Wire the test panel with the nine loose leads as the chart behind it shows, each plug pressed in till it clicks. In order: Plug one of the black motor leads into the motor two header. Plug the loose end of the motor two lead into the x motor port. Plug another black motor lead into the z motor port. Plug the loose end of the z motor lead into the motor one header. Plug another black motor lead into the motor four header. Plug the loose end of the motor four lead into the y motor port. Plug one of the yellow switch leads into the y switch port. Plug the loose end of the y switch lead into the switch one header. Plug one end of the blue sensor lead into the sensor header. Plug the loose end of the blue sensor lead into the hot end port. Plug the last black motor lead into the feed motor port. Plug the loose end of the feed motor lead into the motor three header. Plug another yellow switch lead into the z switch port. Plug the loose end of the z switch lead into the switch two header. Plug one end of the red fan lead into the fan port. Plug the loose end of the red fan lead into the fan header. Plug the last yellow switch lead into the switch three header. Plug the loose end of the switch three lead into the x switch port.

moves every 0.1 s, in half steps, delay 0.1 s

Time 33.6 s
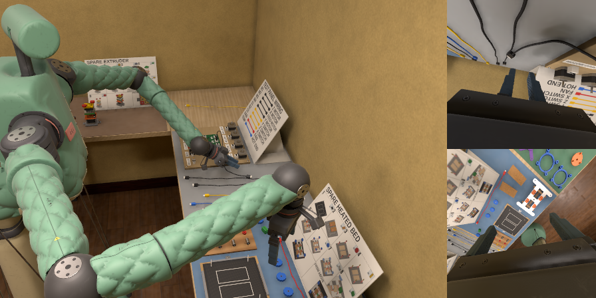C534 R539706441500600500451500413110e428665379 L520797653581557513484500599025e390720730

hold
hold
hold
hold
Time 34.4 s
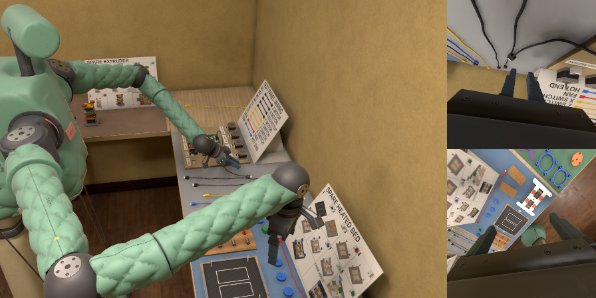C534 R539706441500600500451500413110e428665379 L522798652575565509489500599022e394717729

L520512491500526556500e585440471
L517512490503526556500e590452459
L516510491504528558500e594464447
L517516490506526554500
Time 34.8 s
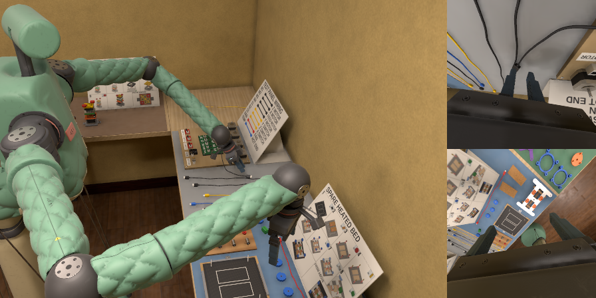C534 R539706441500600500451500413110e428665379 L527802650546589498508499600022e410704725

L522522490508522549500
L520530491505514532500
L514532496
L504520500
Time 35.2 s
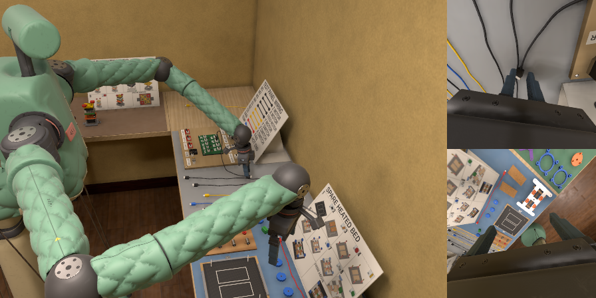C534 R539706441500600500451500413110e428665379 L532807648514599497523500597022e425702714

L498506501501500497477
hold
hold
L498498501500500500500
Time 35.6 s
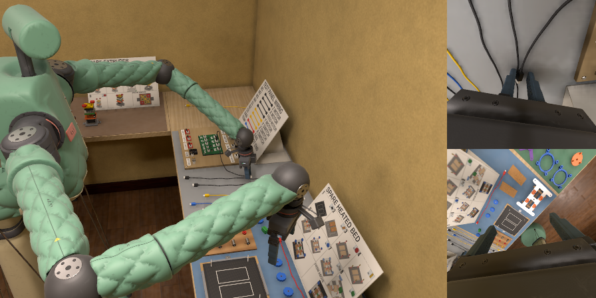C534 R539706441500600500451500413110e428665379 L533810648514599497524500597022e426704712

L498498501
hold
hold
hold
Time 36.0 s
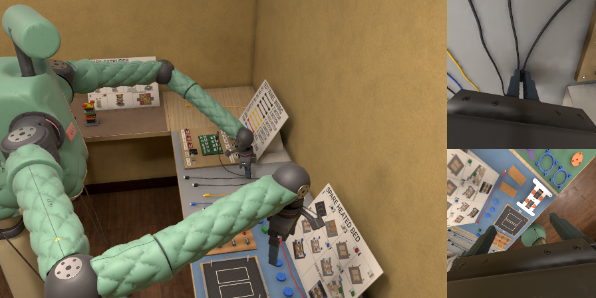C534 R539706440500600500451500413110e428665379 L533810647514599497524500597009e426704712

L497484506500492500500
L495474512500480500500
L492478518500462500500
L491494519500452500500e506502494
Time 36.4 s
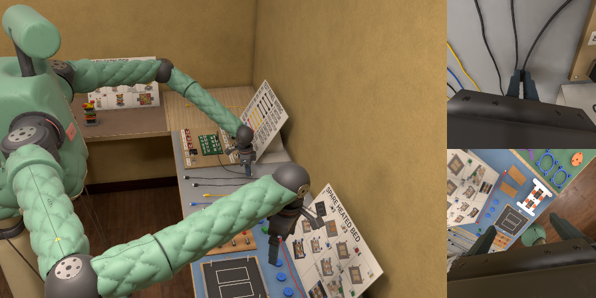C534 R539706441500600500451500413110e428665379 L532807649514599499514500599009e426703713

L493502516500456500500
L495504512500466500500
L495510508500478500500
L496514505500486500514
